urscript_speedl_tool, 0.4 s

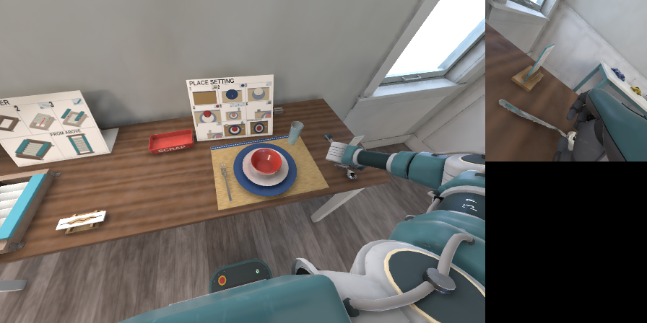R 496 638 421, 24 97 6, 94 -25 23, 18, tips 16 23 106, 17 67 108, 6 43 74, -10 40 66, -22 39 60. Base. Camera 665, 0 82 58, 100 0 0

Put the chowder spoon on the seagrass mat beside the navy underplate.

speedl(in_tool([0.000, -0.001, 0.010, 0.02, 0.01, -0.02]), a=5)
rq_move(222)
set_thumb([0.001, 0.010, -0.003])
set_index([0.003, -0.010, -0.005])
set_middle([0.000, 0.000, -0.006])
set_ring([0.000, 0.000, -0.005])
set_little([0.002, 0.002, -0.005])
set_base([0.000, 0.000, 0.000])
